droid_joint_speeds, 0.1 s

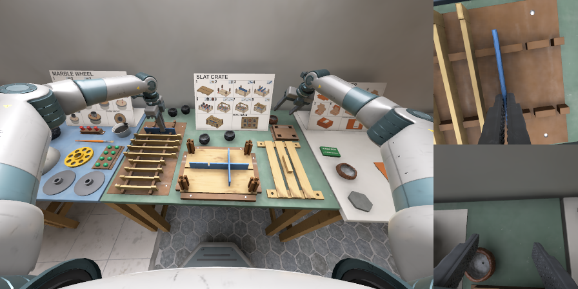R joints 79 40 -79 58 -100 64 -152, 852 -397 69, 40 11 -91, -16 -97 -19, 84. L joints 91 36 -104 72 -86 77 -56, 727 297 40, 0 0 -100, 100 -3 0, 5. Torso joints 688. Base. Head 0 49. Camera 135 -1 586, 66 0 -75, 0 -100 0

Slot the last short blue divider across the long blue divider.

[0.00, 0.00, 0.00, 0.00, 0.00, 0.00, 0.00, 0.34, 0.08, 0.02, 0.02, 0.03, 0.04, 0.08, 0.01, 1.00, 0.001, 0.000, 0.000, 0.00, 0.00, 0.00]
